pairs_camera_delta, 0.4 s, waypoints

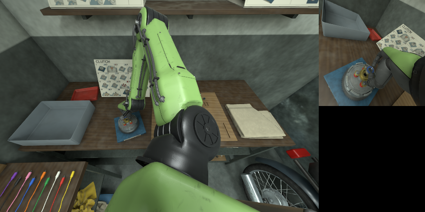R -208 60 663, -8 63 77, -73 -56 39, 12, tips 17 28 107, 18 64 109, 7 45 62, -10 43 56. Base. Head -66 52. Camera 689, 0 -61 -79

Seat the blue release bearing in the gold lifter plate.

position x=+0 y=+5 z=+5 grip=-12 thumb thumb_x=+0 thumb_y=+7 thumb_z=-3 index index_x=+0 index_y=-7 index_z=-4 middle middle_x=+0 middle_y=+0 middle_z=+0 ring ring_x=+0 ring_y=-1 ring_z=+1 | base forward=+0 left=+0 turn_left=+0.0
